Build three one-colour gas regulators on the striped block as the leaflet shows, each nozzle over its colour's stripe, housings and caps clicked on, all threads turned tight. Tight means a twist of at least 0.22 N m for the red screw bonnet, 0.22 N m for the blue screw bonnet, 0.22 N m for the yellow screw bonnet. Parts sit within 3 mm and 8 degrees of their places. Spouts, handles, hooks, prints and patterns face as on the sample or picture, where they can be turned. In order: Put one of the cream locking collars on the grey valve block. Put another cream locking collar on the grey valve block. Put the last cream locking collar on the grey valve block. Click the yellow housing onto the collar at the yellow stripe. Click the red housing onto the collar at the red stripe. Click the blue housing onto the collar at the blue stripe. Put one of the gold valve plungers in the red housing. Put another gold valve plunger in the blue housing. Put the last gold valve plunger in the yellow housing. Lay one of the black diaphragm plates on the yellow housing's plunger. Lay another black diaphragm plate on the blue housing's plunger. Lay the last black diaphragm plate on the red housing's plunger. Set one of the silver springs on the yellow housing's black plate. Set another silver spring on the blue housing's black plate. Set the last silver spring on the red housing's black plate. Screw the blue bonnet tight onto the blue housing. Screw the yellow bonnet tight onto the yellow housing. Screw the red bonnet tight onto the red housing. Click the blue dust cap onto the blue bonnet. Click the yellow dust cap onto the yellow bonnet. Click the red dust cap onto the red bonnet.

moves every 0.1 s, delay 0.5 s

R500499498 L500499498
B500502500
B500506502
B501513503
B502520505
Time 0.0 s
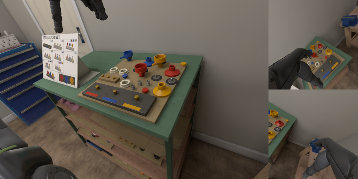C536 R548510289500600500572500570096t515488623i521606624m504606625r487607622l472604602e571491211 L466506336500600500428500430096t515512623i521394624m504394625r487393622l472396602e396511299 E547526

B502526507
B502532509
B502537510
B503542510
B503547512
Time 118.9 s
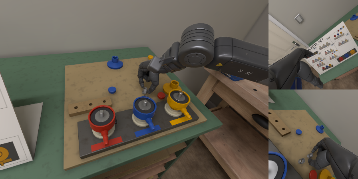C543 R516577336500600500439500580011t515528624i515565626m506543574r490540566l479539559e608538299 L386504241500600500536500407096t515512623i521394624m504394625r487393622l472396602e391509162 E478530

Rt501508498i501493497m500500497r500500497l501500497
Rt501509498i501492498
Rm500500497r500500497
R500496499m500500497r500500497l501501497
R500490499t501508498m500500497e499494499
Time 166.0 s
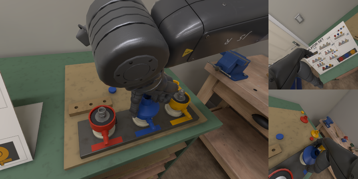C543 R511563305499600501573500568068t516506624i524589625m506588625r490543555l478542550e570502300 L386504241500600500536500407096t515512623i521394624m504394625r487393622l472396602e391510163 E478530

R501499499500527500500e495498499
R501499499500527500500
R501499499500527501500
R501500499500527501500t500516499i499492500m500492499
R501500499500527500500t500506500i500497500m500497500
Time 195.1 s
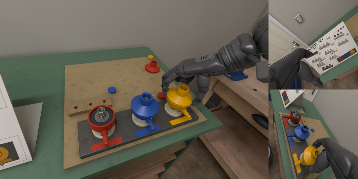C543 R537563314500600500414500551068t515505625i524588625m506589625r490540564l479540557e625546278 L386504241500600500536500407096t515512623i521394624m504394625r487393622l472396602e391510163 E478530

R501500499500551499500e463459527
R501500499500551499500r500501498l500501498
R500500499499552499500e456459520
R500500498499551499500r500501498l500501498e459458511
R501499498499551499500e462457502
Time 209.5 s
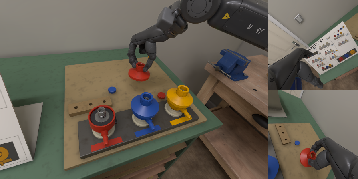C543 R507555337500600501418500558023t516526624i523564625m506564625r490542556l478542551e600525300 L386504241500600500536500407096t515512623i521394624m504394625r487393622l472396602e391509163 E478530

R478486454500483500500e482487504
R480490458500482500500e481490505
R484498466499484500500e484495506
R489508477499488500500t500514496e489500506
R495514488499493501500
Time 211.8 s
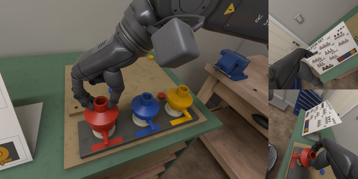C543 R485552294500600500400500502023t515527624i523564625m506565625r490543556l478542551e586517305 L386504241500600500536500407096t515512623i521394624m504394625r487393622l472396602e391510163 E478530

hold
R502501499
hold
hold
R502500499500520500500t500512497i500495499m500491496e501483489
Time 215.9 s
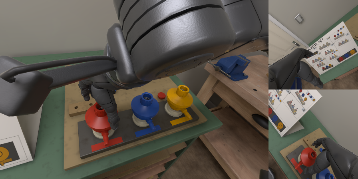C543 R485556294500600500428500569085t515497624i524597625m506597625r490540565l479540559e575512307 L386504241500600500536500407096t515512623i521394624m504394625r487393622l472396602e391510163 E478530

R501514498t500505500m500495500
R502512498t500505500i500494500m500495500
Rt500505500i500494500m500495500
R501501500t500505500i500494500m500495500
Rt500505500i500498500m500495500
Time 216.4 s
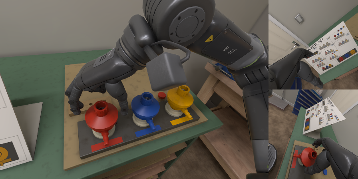C543 R485558294499600500400499502085t515497624i524597625m506597625r490540566l479539560e580538315 L386504241500600500536500407096t515512623i521394624m504394625r487393622l472396602e391510162 E478530

Rt500501500i499498500m500499500
Rt500507501i499495501m500497500r500500499l500500499
Rt500513500i499493500m500495499r500500497l501500497
Rt500515500i499492500m500493499
Ri499492500r500500497l501501497
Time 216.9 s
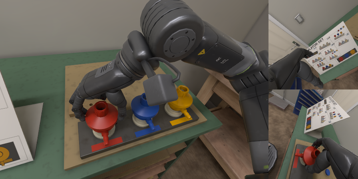C543 R485563294500600500400500502070t515504624i524588625m506590625r490540566l479539560e580541316 L386504241500600500536500407096t515512623i521394624m504394625r487393622l472396602e391510163 E478530

Rt500515499i499491500r500500497l501500497
R502500500
Rr500500497l500500498
hold
Rt500514500m500493500r500500497l500500498
hold
R502500500500501500500t500515500m500492500r499501498l500501498
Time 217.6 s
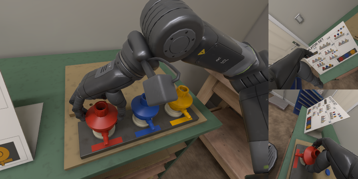C543 R485563294500600500400500502068t515505625i524588625m506589625r490540562l479539555e580541316 L386504241500600500536500407096t515512623i521394624m504394625r487393622l472396602e391510163 E478530

R502500500500518499500t501520499i499489500m500490499
R502500500500539499500i499488500r499501499
R502500500500552500500r500501499l500501499
R502500500500555500500e474461497
R502500500500557500500
R502500500500557499500r500501499l500501500e454453490
R502500499500557499500e456444480
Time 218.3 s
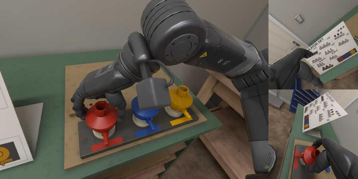C543 R485563294500600500402500518067t515506625i524588625m506589625r490541557l479540552e580540316 L386504241500600500536500407096t515512623i521394624m504394625r487393622l472396602e391510163 E478530

R503500499500557499500e457437467
R503500499501557499500e458443463
R503500499500556499500
R503500499500557499500e458481479
R503500499500556500500t498520499r500501500
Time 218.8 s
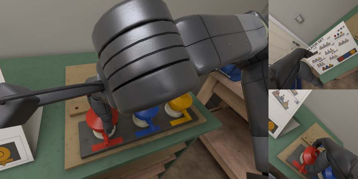C543 R485563294499600499460501591067t516506625i524588625m506589625r490542556l478542551e567521313 L386504241500600500536500407096t515512623i521394624m504394625r487393622l472396602e391509163 E478530

R503500498500557500500e468493487
R503500498499556500500
R503500498499556500500
R502500498499556500500t497521498e486502497
R502500498499556500500
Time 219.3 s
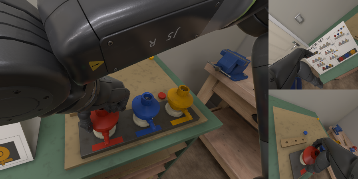C543 R486562295500600500555500584067t517506625i525588625m506589625r490542556l478542551e546498299 L386504241500600500536500407096t515512623i521394624m504394625r487393622l472396602e392509163 E478530

R502500497499556500500
R502500497499555500500
R501500497499555501500t498519499i499492500m500493499e516505510
R501500497500556501500t500508500i500497500m500497500e527512518
R501499498499555501500t501500500i500501500m500501500
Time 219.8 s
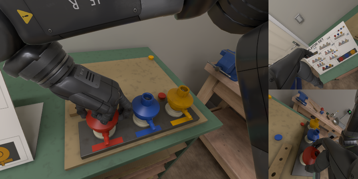C543 R486563295500600501600500499067t516505625i524587625m506588625r490543556l478542551e535497295 L386504241500600500536500407096t515512623i521394624m504394625r487393622l472396602e392509163 E478530

R500499498499539501500t501499500i500502500
R500499499t500499500i500502500m500502500
R500500499500486501500t500499500i500503500m500503500
R501500499500461500500t500497500i500505500m500505500
R501499499500447500500t500493500i499508500m500507500r500500503l500500503e471504498
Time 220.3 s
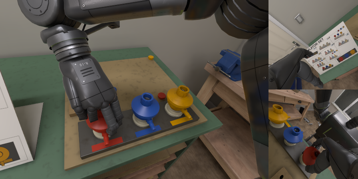C543 R486563294500600501556500417068t515503624i525586626m507587625r490543556l478542551e540500299 L386504241500600500536500407096t515512623i521394624m504394625r487393622l472396602e391509163 E478530

R501499500500443500500t499494500r500498506l501498505e473498492
R501499499500444500500t499498500r500499504l501497504
R502499499500445500500r500498505l501498504e488498494
R501499500500444500500r500498504l500499504e494493492
R501498500501444500500t500501500l500500503e501484485
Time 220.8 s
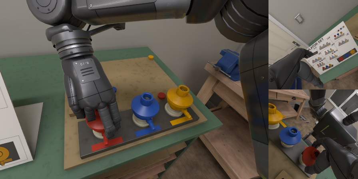C543 R486563294500600500563500422077t516500624i525592626m507592625r490543556l478542551e543502302 L386504241500600500536500407096t515512623i521394624m504394625r487393622l472396602e391510163 E478530

R501498499501444500500r500500502e508486489
R502499498500445500500
R502499500500445500500e522501507
R501500500500444500500r500500501
R501499500500444500500e533508512
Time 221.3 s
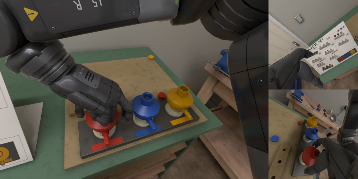C543 R486563294500600500599500511085t515496624i524596626m507596625r490540564l479539558e535501298 L386504241500600500536500407096t515512623i521394624m504394625r487393622l472396602e392509163 E478530

R501500499500445500500
R501499499500445500500
R501499500500445500500e549526517
R502499500500445500500e550536518
R502499500500445500500
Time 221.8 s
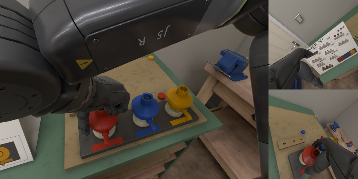C543 R486563294500600500545500589085t515497624i524596626m507596625r490540566l479539559e544498299 L386504241500600500536500407096t515512623i521394624m504394625r487393622l472396602e391509163 E478530

R501500500500444500500
R501500500500445500500t500502500i500499500m500498500
R501499500500445501500t500505500i500496500m500495500
R501499500500447501500t500505500i500496500e514545510
R501499500500461501500t500505500i500496500m500495500
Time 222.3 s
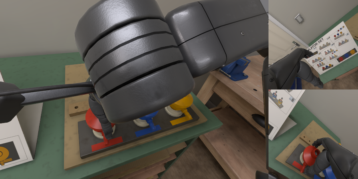C543 R486563294500600500450500587085t515497624i524596626m507596625r490540566l479539559e567510307 L386504241500600500536500407096t515512623i521394624m504394625r487393622l472396602e391509163 E478530

Rt500505500i500496500m500495500
R501499499500496500500t500505500i500496500m500495500
Rt500501500i500496500m499500500
Ri500496500m500501500
Rt500506500i500498500m500497500r500500499
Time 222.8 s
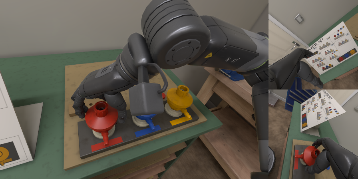C543 R485563294500600500401500510076t515502624i524593626m507592625r490540566l479539559e583533313 L386504241500600500536500407096t515512623i521394624m504394625r487393622l472396602e391510163 E478530

Rt501515500i499495500m500492499r500500497l500500498
Rt501522499i499491500m500489499l501500497
Rt501522499i499490500r500500497
Rt501522498i499489500m500488499r500500497l501501498
Rr500500497l501500498
R501499499r500500497l500500498
Rr500500497l500500498
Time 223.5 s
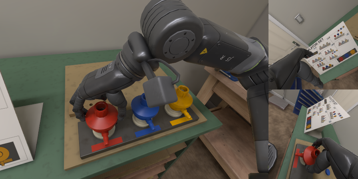C543 R485563294500600500400500502069t515506624i524589625m506589625r490540564l478539558e582537314 L386504241500600500536500407096t515512623i521394624m504394625r487393622l472396602e391510163 E478530

hold
Rr500501497l500501498
R501499499500506500500
R501499499500524499500
R501499499500542499500r499501499l500501499
R501499499500552500500
R502499499500555500500e470459494
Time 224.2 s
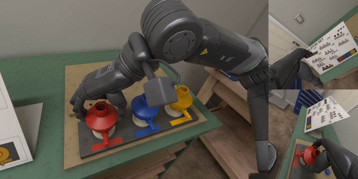C543 R485563294499600500400499502067t515506624i524588625m506589625r491540559l479540554e583537314 L386504241500600500536500407096t515512623i521394624m504394625r487393622l472396602e391510163 E478530

R502499499500556500500r500502499
R502499499500555500500e454457489
R502499499500555499500e451457484
R502499499500555499500e452455476
R502499499500556499500e455455468
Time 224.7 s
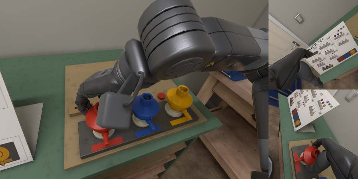C543 R485563294500600500413500549067t515507624i524589625m506589625r490541557l478541552e579528313 L386504241500600500536500407096t515512623i521394624m504394625r487393622l472396602e391510163 E478530

R502499499500556500500e459465469
R503499499499555500500
R503499499499555500500e466490485
R503499499499556500500
R502499498499555500500
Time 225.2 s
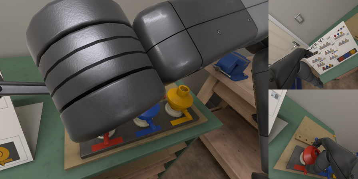C543 R485563294500600500493500600067t516507624i524589625m506589625r490543556l478541551e557506306 L386504241500600500536500407096t515512623i521394624m504394625r487393622l472396602e391509163 E478530

R502499498499556500500e481501495
R502499498499556500500t497522498i499490500
R502499498499555501500
R502499498499552501500
R502499498499541501500
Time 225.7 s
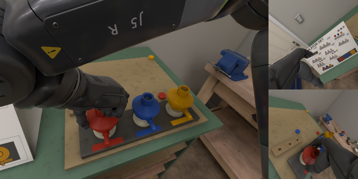C543 R486563294500600501579500562067t517506624i524588625m506588625r490543556l478541551e539495295 L386504241500600500536500407096t515512623i521394624m504394625r487393622l472396602e392509163 E478530

R502499497499528501500
R502499497499522501500
R501498497499520501500e508505508
R501499499500499500500t502524499i499493500m499491499e498501500
hold
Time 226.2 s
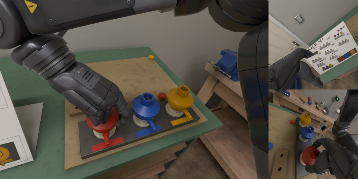C543 R486563294500600501595500470067t516505624i524587626m506588625r490543556l478541551e534497294 L386504241500600500536500407096t515512623i521394624m504394625r487393622l472396602e392509162 E478530

hold
R502499499
hold
Rt499525498i499491500
R502499499500503501500t500527498i499490500m501490499
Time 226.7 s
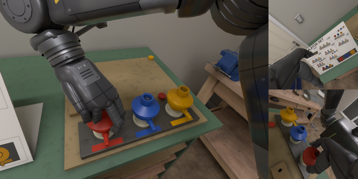C543 R486563294501600501580499441067t513504624i524586626m506587625r490543556l478541551e536498296 L386504241500600500536500407096t515512623i521394624m504394625r487393622l472396602e391510162 E478530

R502499499500509501500e504503505
R502499499499513501500e507508510
R501499498499514501500
R501499498499511502500t505527498m499489498
hold
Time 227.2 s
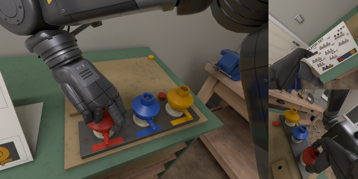C543 R486563295502600502583499444067t516505624i524587626m505587625r490543556l478541551e535497295 L386504241500600500536500407096t515512623i521394624m504394625r487393622l472396602e392509163 E478530

Rt508527498
hold
hold
R501499498500505501500t507532496i498489499m499487498
R501499498500509501500t508536495i498487499m499485498
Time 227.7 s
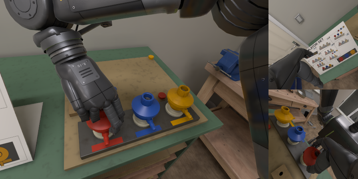C543 R486563294502600501571500430067t511505624i525586626m507588625r490543556l478541551e538499297 L386504241500600500536500407096t515512623i521394624m504394625r487393622l472396602e392509162 E478530

R501499498500508501500
hold
hold
R501499498499506502500e506506507
R501499498499510502500e509510511
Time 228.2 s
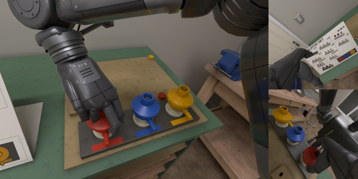C543 R486563295502600501569500428067t513505624i524586626m507588625r490543556l478541551e539499298 L386504241500600500536500407096t515512623i521394624m504394625r487393622l472396602e392509162 E478530

R501499499499508501500
R501499498500504501500t510536494i497487499m498484497
hold
Rt513535495
hold
